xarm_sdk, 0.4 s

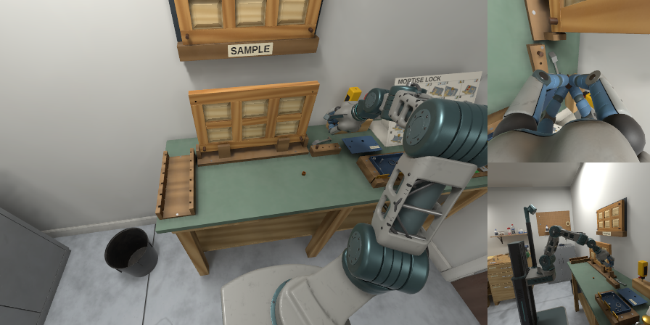R 632 -305 124, 63 -1 -77, 55 -70 45, 6, tips 0 -13 156, 12 0 157, 0 12 157, -13 0 157. Base. Head -9 49. Camera 17 151 656, 65 -10 -75, -15 -99 0
arm.set_servo_cartesian([631.7, -304.7, 123.6, 149.6, -26.1, 52.4])
arm.set_gripper_position(31)
arm.move_thumb(0.0, -12.6, 156.4)
arm.move_index(11.8, 0.0, 157.4)
arm.move_middle(0.0, 12.3, 157.2)
arm.move_ring(-13.0, 0.0, 156.8)
base.move(0.0, 0.0, 0.0)
head.move(-8.6, 48.6)

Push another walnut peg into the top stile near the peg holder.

arm.set_servo_cartesian([622.3, -277.2, 161.7, 132.8, -36.0, 61.4])
arm.set_gripper_position(0)
arm.move_thumb(0.0, 0.0, 149.2)
arm.move_index(-9.8, 0.0, 143.6)
arm.move_middle(0.0, -8.6, 144.3)
arm.move_ring(7.4, 0.0, 143.9)
base.move(-0.1, 0.0, 0.0)
